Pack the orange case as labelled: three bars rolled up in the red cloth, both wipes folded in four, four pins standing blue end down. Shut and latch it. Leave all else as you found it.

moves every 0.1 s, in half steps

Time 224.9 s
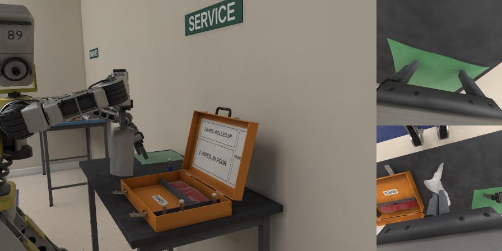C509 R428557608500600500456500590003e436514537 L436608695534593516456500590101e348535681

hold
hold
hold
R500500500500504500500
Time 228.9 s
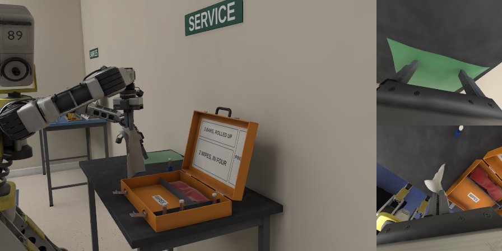C509 R437556598500600500596500473003e436505526 L436608695534593516456500590101e348535681

R505500493499536498500
R505502493500536500500
R505500493500536500500
R507500492500536500500
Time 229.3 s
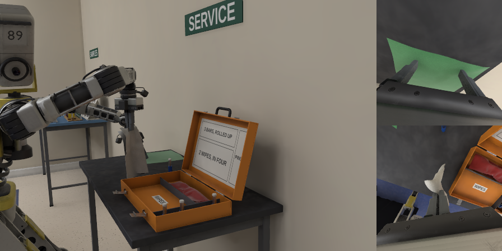C509 R438557597500600500585500448003e436504525 L436608695534593516456500590101e348535681

R505500493500536500500
R505500493500536500500
R505500493500536500500
R508500491500536500500
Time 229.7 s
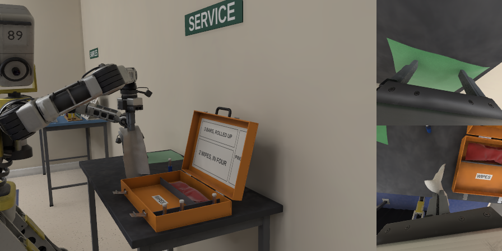C509 R439557595500600500568500427003e436503523 L436608695534593516456500590101e348535681

R508502488500532500500
R505502491500518500500
hold
hold
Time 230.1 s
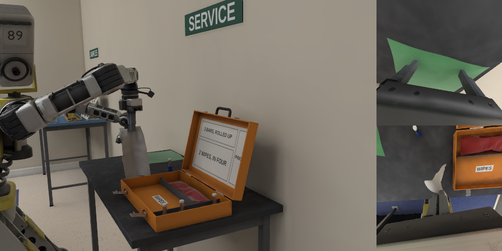C509 R440557594500600500556500417003e436503522 L436608695534593516456500590101e348535681

R500500500
hold
hold
hold
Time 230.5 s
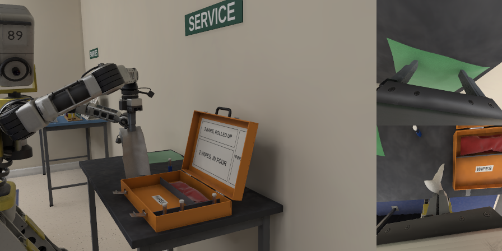C509 R440557594500600500556500417003e436503522 L436608695534593516456500590101e348535681

hold
hold
hold
R500500500500502500500
